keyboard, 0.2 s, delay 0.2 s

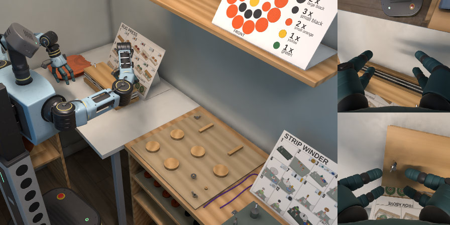R -210 1146 1650, 0 100 0, -75 0 66, 34, tips 19 -25 110, 19 25 109, -19 25 110, -19 -25 110. L -520 1096 1629, 25 95 -18, -70 31 64, 77, tips 19 47 131, 19 -47 131, -19 -47 131, -19 48 131. Base. Camera 1257, 1 63 78, 100 -1 0

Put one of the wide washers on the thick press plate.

R> a2 q8
